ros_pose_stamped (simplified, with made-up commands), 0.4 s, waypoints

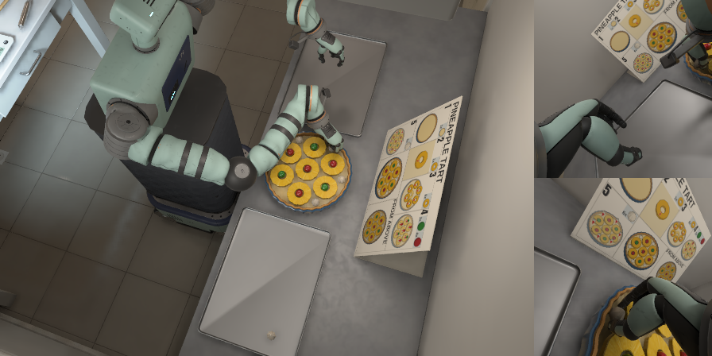R 575 14 33, 0 0 -100, 87 -50 0, 10, tips 13 24 104, 13 56 105, 5 36 59. L 504 243 135, -1 0 -100, -100 0 1, 24, tips 13 -14 105, 13 -65 106, 5 -37 62. Base. Camera 694 -605 1293, -20 34 -92, 94 32 -9
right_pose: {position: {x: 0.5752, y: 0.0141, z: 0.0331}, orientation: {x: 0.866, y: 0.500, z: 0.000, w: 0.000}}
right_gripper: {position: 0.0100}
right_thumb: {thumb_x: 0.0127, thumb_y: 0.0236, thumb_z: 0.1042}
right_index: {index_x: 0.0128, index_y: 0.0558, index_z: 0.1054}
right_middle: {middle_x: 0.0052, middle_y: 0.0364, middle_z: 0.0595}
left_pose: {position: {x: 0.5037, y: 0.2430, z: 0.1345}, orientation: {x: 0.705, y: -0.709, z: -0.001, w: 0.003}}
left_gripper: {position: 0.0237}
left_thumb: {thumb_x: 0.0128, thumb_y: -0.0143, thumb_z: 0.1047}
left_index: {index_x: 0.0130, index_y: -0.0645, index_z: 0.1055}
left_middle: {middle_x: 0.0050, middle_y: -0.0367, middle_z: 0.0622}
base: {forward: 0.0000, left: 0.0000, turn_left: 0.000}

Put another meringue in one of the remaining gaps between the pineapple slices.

right_pose: {position: {x: 0.5753, y: 0.0132, z: 0.0314}, orientation: {x: 0.866, y: 0.500, z: 0.000, w: 0.000}}
right_gripper: {position: 0.0102}
right_thumb: {thumb_x: 0.0127, thumb_y: 0.0224, thumb_z: 0.1042}
right_index: {index_x: 0.0128, index_y: 0.0568, index_z: 0.1054}
right_middle: {middle_x: 0.0056, middle_y: 0.0364, middle_z: 0.0599}
left_pose: {position: {x: 0.5037, y: 0.2431, z: 0.1345}, orientation: {x: 0.705, y: -0.709, z: -0.001, w: 0.002}}
left_gripper: {position: 0.0238}
left_thumb: {thumb_x: 0.0133, thumb_y: -0.0142, thumb_z: 0.1047}
left_index: {index_x: 0.0130, index_y: -0.0652, index_z: 0.1055}
left_middle: {middle_x: 0.0052, middle_y: -0.0363, middle_z: 0.0618}
base: {forward: -0.0002, left: 0.0000, turn_left: 0.000}
